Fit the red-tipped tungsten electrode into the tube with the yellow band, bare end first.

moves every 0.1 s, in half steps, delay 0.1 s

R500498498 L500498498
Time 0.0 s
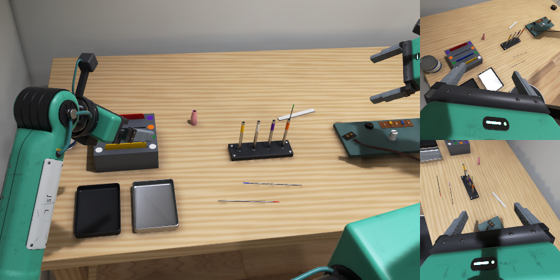C545 R607655461435569533516470594110e715659401 L469650407541567562584498447110e439669299

L515502499
L536508502500502502500
L565518504500508508500
L587526506501514516500
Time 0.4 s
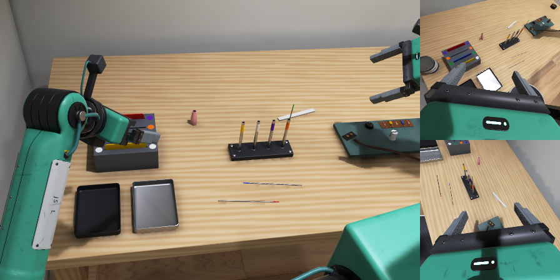C545 R607655461435569533516470594110e715659401 L473651408541567562584499446110e440669299

L599532507501520525500
L599534507500524529492
L595534506500524529500e521514566
L591534505500524529490e524516569
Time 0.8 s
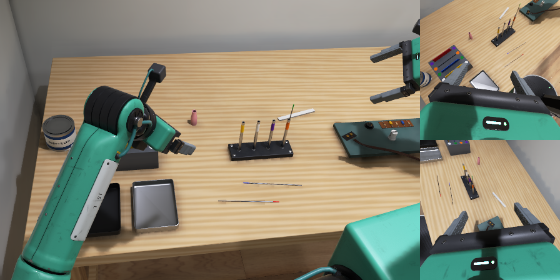C545 R607655461435569533516470594110e715659401 L493658410537574556574513434102e442671308

L591536505500526529500
L589538505500526531489
L585540506500526531500
L581542505502526529489
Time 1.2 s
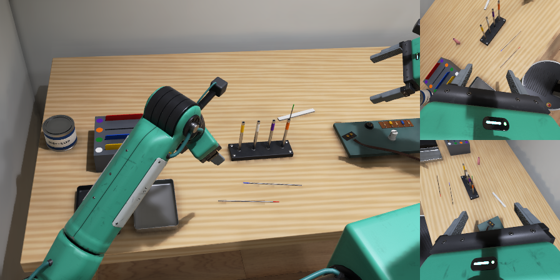C545 R607655461435569533516470594110e715659401 L512666411530582549556527422081e447674323

L577544504500526529500
L575546504500526529489
L571546503500524529500
L565550502500524531489
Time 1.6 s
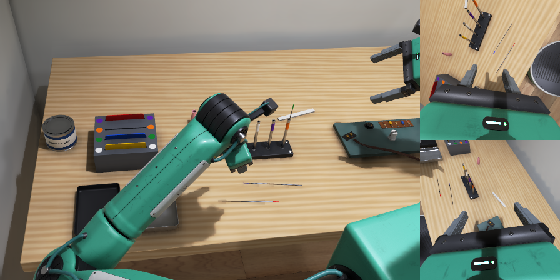C545 R608655461435569533516470594110e715659401 L528676413521587545534536413059e454675336

L559550502496524530500
L551550503488524526492
L547550502481520522500e541488556
L543552501473514519497e532468560
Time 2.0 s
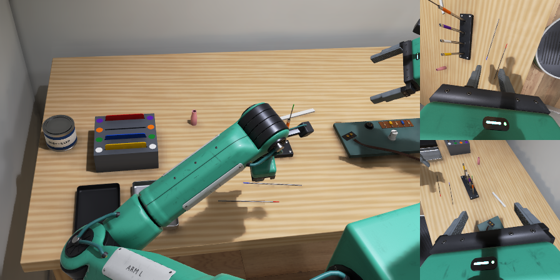C545 R608655461435569533516470594110e715659401 L540687414509593537511536407040e462675348

L536556502466510513500e526454559
L531562500461504508500e528462551
L525564499464500505500e528474541
L519566498471500504500e526482532
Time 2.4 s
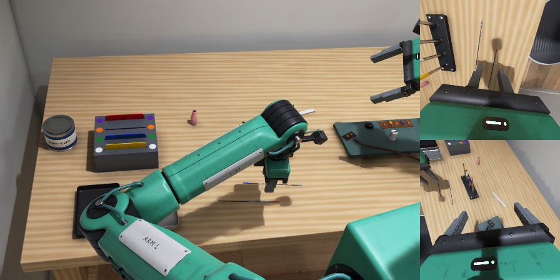C545 R608655461435569533516470594110e715659401 L548700415502599513503513401037e468668360

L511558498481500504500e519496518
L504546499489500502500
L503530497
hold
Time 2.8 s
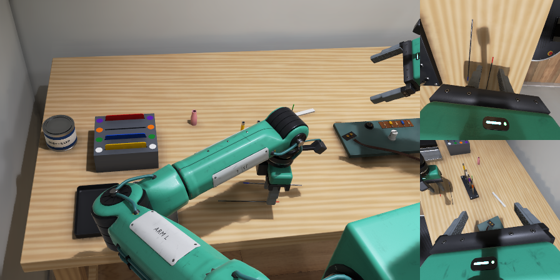C545 R608655461435569533516470594110e715659401 L550711415500600500503500400037e473667364

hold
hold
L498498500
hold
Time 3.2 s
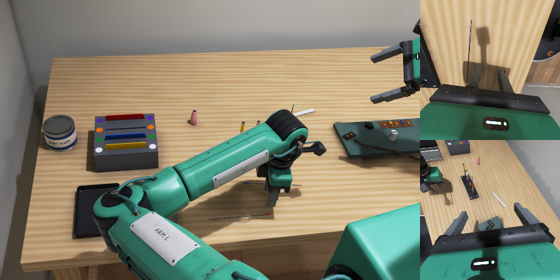C545 R608655461435569533516470594110e715659401 L550712415500600500503500400037e473668364

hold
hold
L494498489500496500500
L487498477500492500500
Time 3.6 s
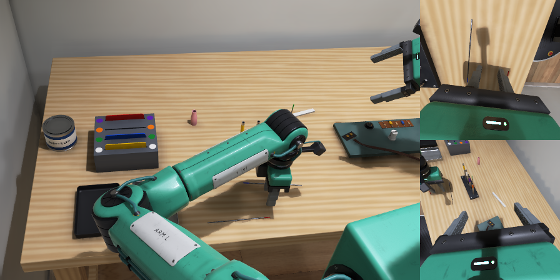C545 R608655461435569533516470594110e715659401 L550712415500600500503500400037e473668364

L478498460500490500500
L472498451500490498500
L472498451500492498500
L474502458500492500500
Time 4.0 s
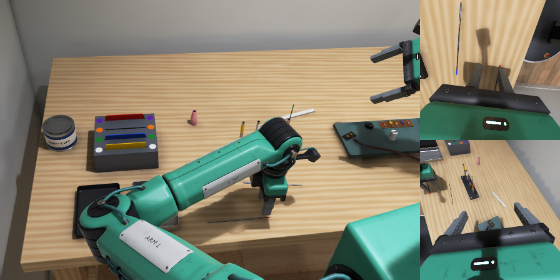C545 R608655461435569533516470594110e715659401 L545712407500600500510500400037e468669359

L482506470500492500500
L488508479500494500500
L494504491500496500500
hold
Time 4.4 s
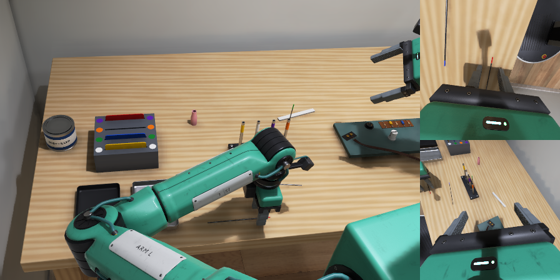C545 R608655461435569533516470594110e715659401 L542713402500600500515500401037e463670353

hold
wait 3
L499498496
hold
hold
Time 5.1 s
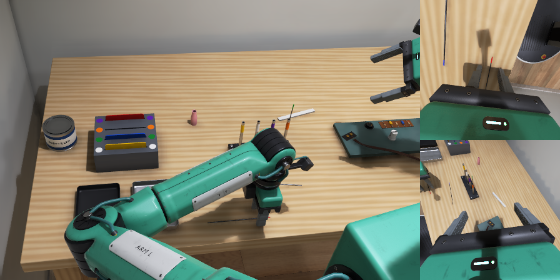C545 R608655461435569533516470594110e715659401 L542713401500600500515500401037e463670353

L498498498
hold
L498498498500500500497
L498502498
L498506498500502500488
L498510498
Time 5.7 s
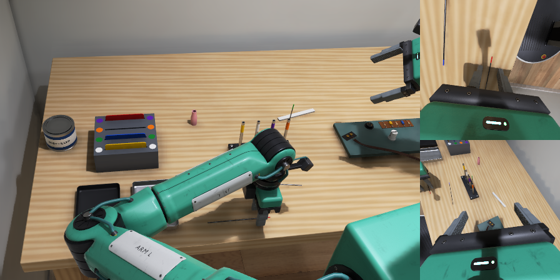C545 R608655461435569533516470594110e715659401 L542714401500600500515500401024e463670353

L500510500500502502497
L500510498
L500510498500500500500
L498510498
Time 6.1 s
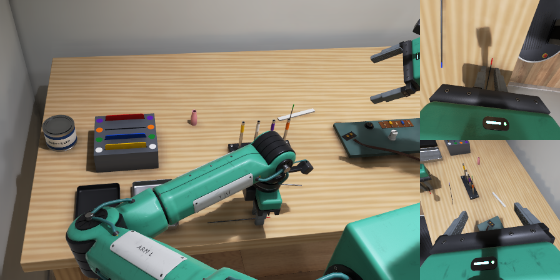C545 R608655461435569533516470594110e715659401 L542716401499600500514500401019e464671353

L498498498500500500500
hold
hold
hold
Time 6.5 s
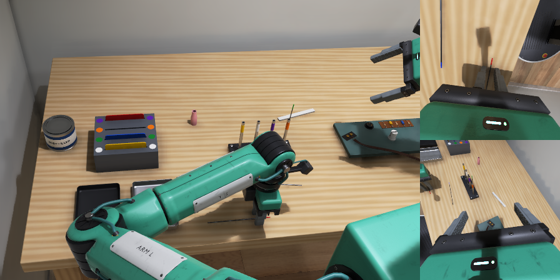C545 R608655461435569533516470594110e715659401 L542716402499600500514500401019e464671353

hold
hold
L498498498500500500481
hold
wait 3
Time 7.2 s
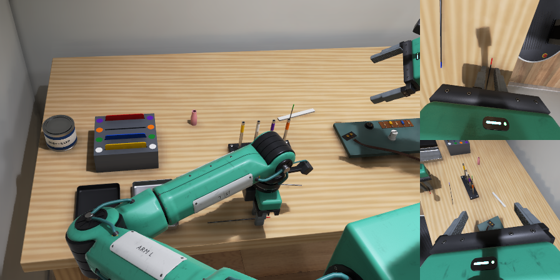C545 R608655461435569533516470594110e715659401 L542716401499600500514500401019e463671353

hold
L500496498
L500476500500500498500
L499450504503498497500
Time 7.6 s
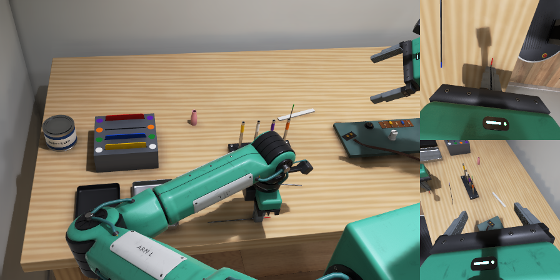C545 R608655461435569533516470594110e715659401 L542715401500600499514500401001e463671353

L496424511508494483500
L496410520515490468500
L494406529519488457500
L494410536520488455500
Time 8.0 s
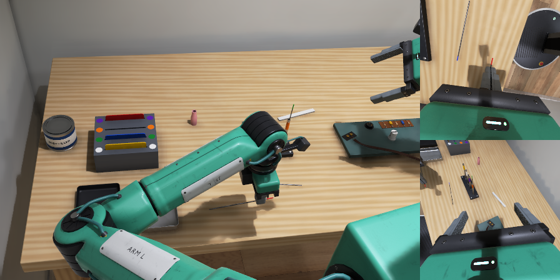C545 R608655461435569533516470594110e715659401 L542700405515599507519505402001e459667351

L493416541520488455500
L494418548520486453500
L495422554520486453500
L494424558520486453500
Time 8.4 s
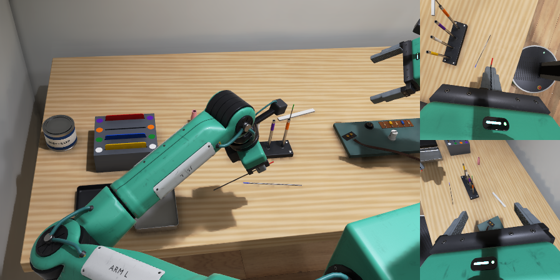C545 R608655461435569533516470594110e715659401 L540682415544587524531510405001e453666343

L493426562520488455500
L491430563520486455500
L492434566520486453500
L492440566520486453500
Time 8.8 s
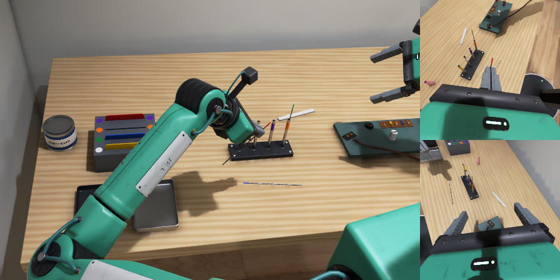C545 R608655461435569533516470594110e715659401 L539667428565564540543511411001e452670338

L492446564520486453500
L492452564522486454500
L492458564522486454500
L493464560520486455500
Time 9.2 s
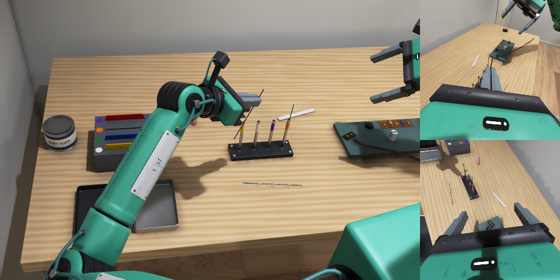C545 R608655461435569533516470594110e715659401 L537657442577533554555508417001e457678337

L495474552517488461500
L495484542515490466500
L494490536512492474500
L496494530508494483500
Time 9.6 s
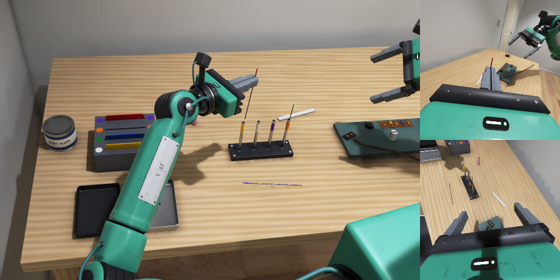C545 R608655461435569533516470594110e715659401 L536652452578506562562502422001e466689338

L499494516504496491500
L499498504
hold
hold
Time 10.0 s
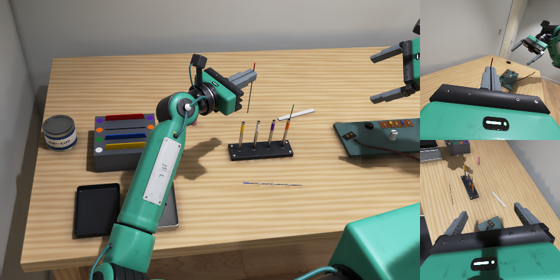C545 R608655461435569533516470594110e715659401 L536651456577500564564500423001e471692340

L495504493
L492512490500500502500
L490516492
L493516494
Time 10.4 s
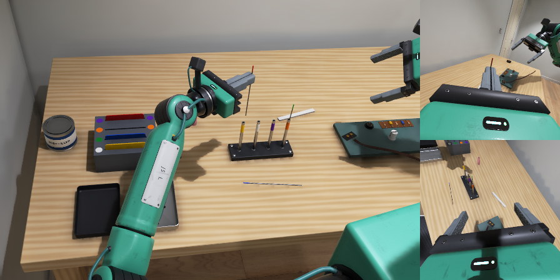C545 R608655461435569533516470594110e715659401 L535653455577500564564500423001e470693339

L497514495
L499510496
hold
L498500498
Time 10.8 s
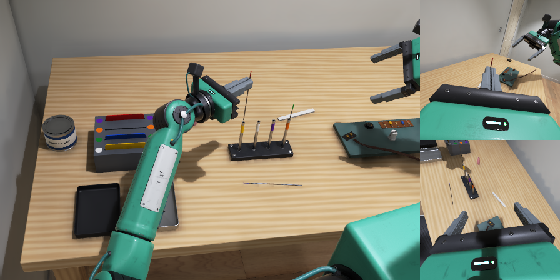C545 R608655461435569533516470594110e715659401 L534656455577500564564500423001e471694337

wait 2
L500500498
hold
L500504498
L498506498
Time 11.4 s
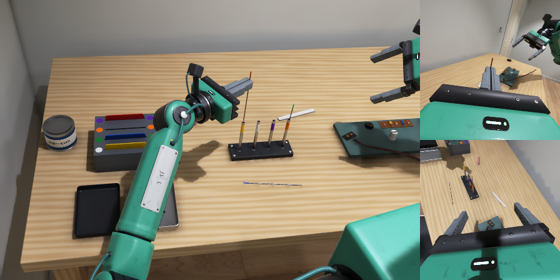C545 R608655461435569533516470594110e715659401 L534657455577500564564500423001e471694337

L499508496
L499506496
L498506498
L498508498
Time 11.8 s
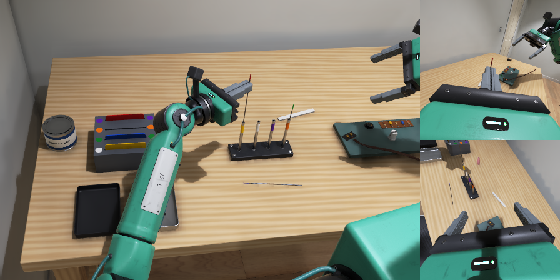C545 R608655461435569533516470594110e715659401 L534658455577500564564500423001e471695336

L498506498
hold
hold
hold
L500506498
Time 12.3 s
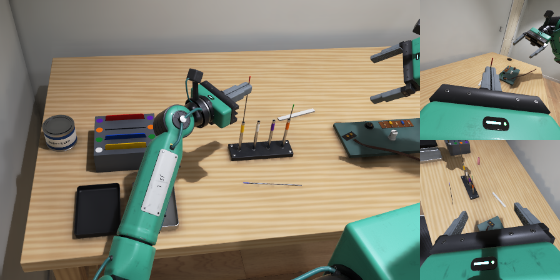C545 R608655461435569533516470594110e715659401 L534660455577500564564500423001e472696336

L500514498
L498528498
L499538496
L499548496
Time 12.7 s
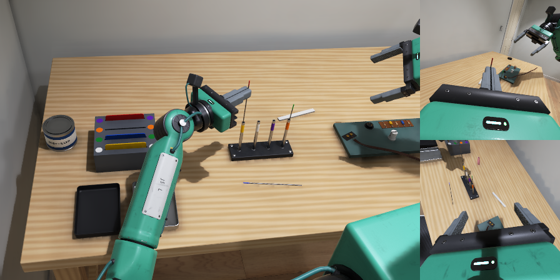C545 R608655461435569533516470594110e715659401 L534664455577501564564500423001e473697335

L498554498
L498558498
L500554498
L500546498
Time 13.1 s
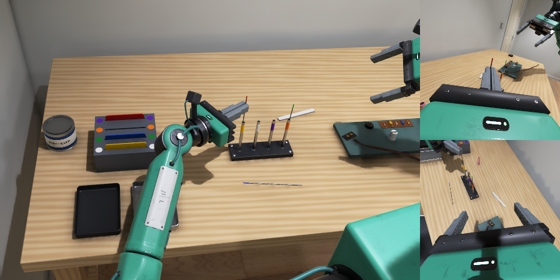C545 R608655461435569533516470594110e715659401 L534676455577500564564500423001e476702332

L498534498
L498522498
L498512498
L498506498
